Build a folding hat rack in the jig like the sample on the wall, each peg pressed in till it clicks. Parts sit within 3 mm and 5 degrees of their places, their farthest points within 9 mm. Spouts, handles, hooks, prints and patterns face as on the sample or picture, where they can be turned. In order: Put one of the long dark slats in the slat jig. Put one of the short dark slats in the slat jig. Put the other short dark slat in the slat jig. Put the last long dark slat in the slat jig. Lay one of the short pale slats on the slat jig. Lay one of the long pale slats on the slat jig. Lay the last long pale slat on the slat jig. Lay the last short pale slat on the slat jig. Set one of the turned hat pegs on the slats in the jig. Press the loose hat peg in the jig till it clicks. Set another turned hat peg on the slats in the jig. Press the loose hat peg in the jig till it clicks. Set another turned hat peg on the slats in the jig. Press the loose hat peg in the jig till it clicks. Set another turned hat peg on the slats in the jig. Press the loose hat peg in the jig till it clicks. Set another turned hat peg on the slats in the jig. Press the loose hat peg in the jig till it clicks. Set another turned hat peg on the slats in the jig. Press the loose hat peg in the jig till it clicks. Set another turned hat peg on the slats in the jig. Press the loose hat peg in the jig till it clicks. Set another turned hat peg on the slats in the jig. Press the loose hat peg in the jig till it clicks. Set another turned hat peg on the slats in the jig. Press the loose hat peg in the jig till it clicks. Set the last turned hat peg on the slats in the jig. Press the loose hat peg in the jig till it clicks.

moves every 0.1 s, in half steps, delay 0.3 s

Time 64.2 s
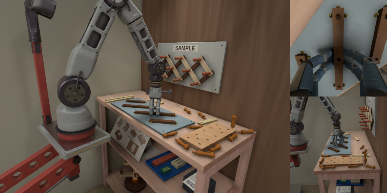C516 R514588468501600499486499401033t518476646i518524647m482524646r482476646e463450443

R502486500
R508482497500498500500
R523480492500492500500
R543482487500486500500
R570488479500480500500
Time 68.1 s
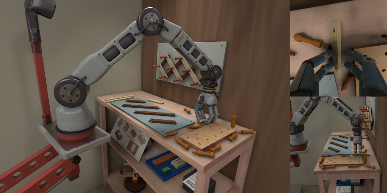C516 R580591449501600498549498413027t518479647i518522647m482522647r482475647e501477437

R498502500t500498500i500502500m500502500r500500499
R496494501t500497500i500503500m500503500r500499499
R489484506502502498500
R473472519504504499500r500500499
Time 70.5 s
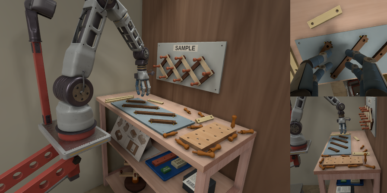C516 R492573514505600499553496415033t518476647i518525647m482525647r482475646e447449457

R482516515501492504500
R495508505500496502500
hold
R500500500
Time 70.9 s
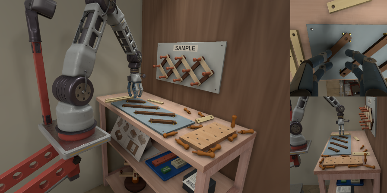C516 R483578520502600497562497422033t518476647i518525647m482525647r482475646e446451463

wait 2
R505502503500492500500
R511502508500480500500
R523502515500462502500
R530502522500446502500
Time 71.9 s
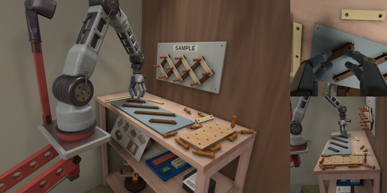C516 R490579525502600498588498453033t518476647i518525647m482525647r482475646e451454467

R546504533500418500500
R546504533500418500500
R546506533502418500500
R544506532502420500500
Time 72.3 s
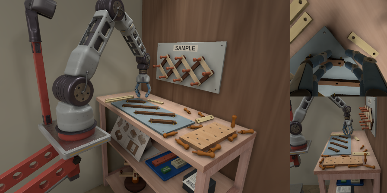C516 R498580531501600500600499505033t518476647i518525647m482525647r482475646e455457470

R539508526502430498500
R532512523502444498500
R521516517500462500500
R509514509500478500500
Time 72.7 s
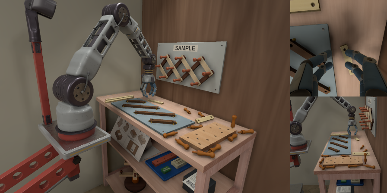C516 R509581539502600501576498565033t518476647i518525647m482525647r482475646e462464476

R505508503
R502502502
R500502500
hold
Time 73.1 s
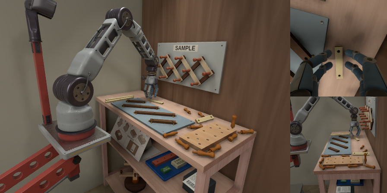C516 R512584541501600502562498578033t518476647i518525647m482525647r482475646e465467479

hold
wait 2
R498508502
R498516502
R498526500
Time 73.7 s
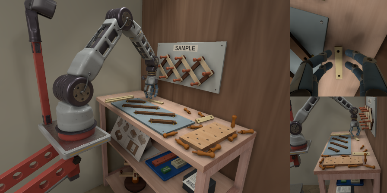C516 R512584541502600502563498578033t518476647i518525647m482525647r482475646e465467479

R498530500
R498524502
R500514500
hold
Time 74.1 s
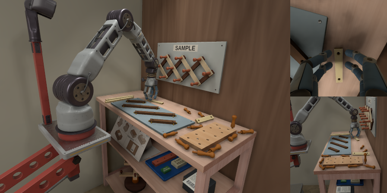C516 R512589541502600502563498578033t518476647i518525647m482525647r482475646e466469481

R500504500
hold
hold
Rt500504500i500496500m500496500r500503500
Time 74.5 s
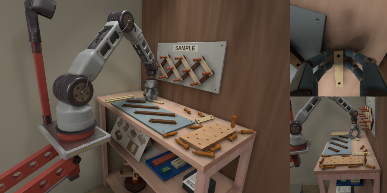C516 R512591541502600502563498578033t518476647i518525647m482525647r482475646e466470481

Rt500505500i500495500m500495500r500505500
R500504500t500505500i500495500m500495500
Rt500504500i500496500m500496500r500505500
Rt500508498i500490497m500490497r500509498
Rt500521491i500472486m500471486r500528487
Rt500523490i500469484m500469484r500530485
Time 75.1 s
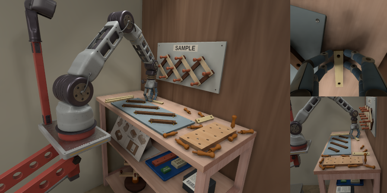C516 R512591541501600502562498578025t518479647i518520647m482520647r482480646e466470481

R500502500t500519491i500474487m500474487r500526487
R500498500t500518492i500476489m500476489r500525488
R500494500r500524489
R498486500i500475489m500475489r500525489
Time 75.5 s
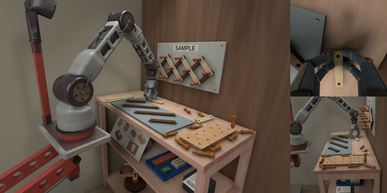C516 R512591541501600502563498578018t518483646i518516645m482516645r482483646e467470481

R493480497502504500500
R482476491500514500500
R467472483500526500500
R443474475500542500500
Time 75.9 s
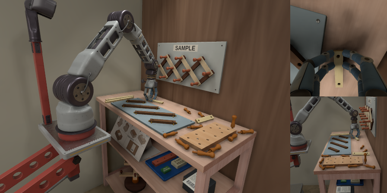C516 R512589541502600502563498578018t518483646i518517645m482517646r482483646e465468480

R426474465500556500500
R416476459498566500500
R412478455498570500500
R412480457498570500500
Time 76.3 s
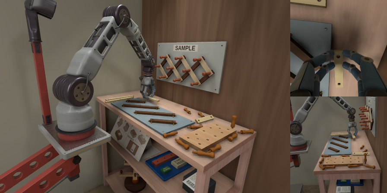C516 R502584537502600502580497560018t518483646i518517645m482517646r482483646e457461474

R415482461500566500500
R430492467500556500500t500517493i500476489m500476489r500524489
R447504474500542500500
R469514485500526500500
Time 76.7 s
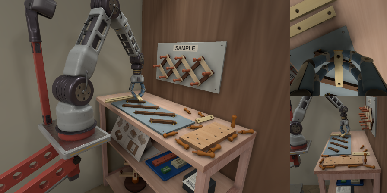C516 R483579528503600500599497513018t518483646i518517645m482517646r482483646e446452466

R484516490498512502500
R493512497498504502500
hold
hold
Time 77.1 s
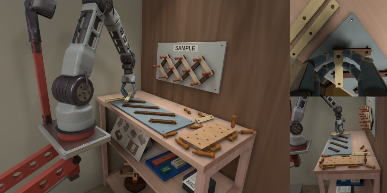C516 R473580523503600499599497486018t518483646i518517645m482517646r482483646e442451464

hold
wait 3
R502504500
R502510500500500502500
R500514500501500504500
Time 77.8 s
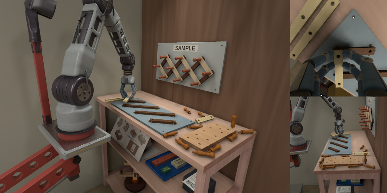C516 R472581523503600499599497485018t518483646i518517645m482517646r482483646e442451465

R500516502501500504500
R500514502
R500508500
R500504498
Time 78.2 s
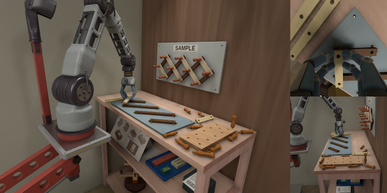C516 R473584523500600499599499485018t518483646i518517645m482517646r482483646e444452466

hold
hold
hold
Rt500509497i500488496m500488496r500513496
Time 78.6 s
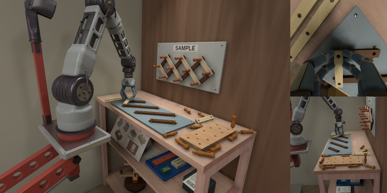C516 R473585523500600499599500485018t518483646i518517645m482517646r482483646e444453467

Rt500501500i500499500m500499500r500501500
Rt500499500i500501500m500501500r500499500
hold
Rt500499499i500500499m500500499r500500499
Ri500501500m500501500r500499500
Rt500496500i500503500m500503500r500497500
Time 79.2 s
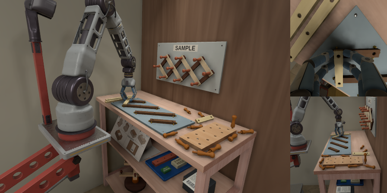C516 R473585523500600499599500485023t518480646i518519646m482519646r482480646e444452467

Ri500503500m500503500r500496500
Rt500498500i500503500m500503500r500498500
Rt500499500i500503500m500503500r500498500
Ri500502501
Rt500499501i500502501
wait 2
R500498500
R500496500
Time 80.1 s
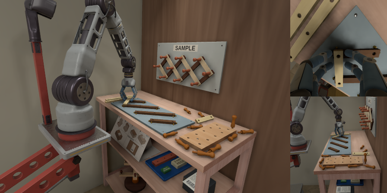C516 R473585523500600499599500485031t518476647i518523646m482524646r482476646e444452467

R500490502
R498484502500502500500m500501501r500499501
R492480511500510500500
R484482527500520500500
R471488547500534500500
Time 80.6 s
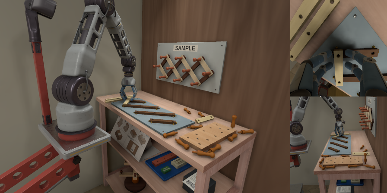C516 R472583523500600499599500484032t518476647i518524647m482524646r482476646e444452466

R458494565500550500500
R448500581500560500500
R445502588502566500500
R448506583502562500500
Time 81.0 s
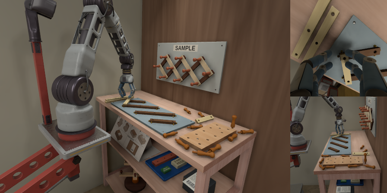C516 R468580531500600499594499465032t518476647i518524647m482525647r482475647e442452467

R456510570500552500500
R467514550500538500500
R480514527502522500500
R492510513502512500500
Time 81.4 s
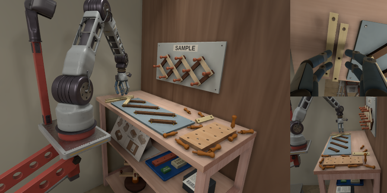C516 R456581551501600499565499424032t518476647i518524647m482525647r482475647e437459481

R499506504
hold
hold
R500500500
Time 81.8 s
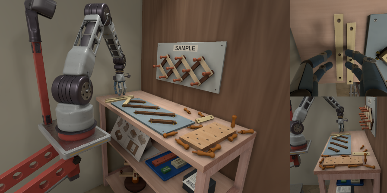C516 R454584555501600500556499417032t518476647i518524647m482525647r482475647e436461484

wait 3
R498506500t500503500i500497500m500496500r500504500
R498512500t500508498i500489497m500488497r500512497
R498518500t500502500i500499500m500498500r500502500
R498520500i500500501m500500501r500499500
R495518505i500503501m500503501r500497501
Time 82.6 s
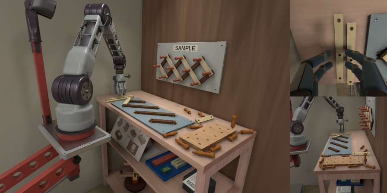C516 R453585555501600500556499417029t518478647i518523647m482523647r482477647e437462485

R491514509t500499500
R490508514
R490504516
R494500511
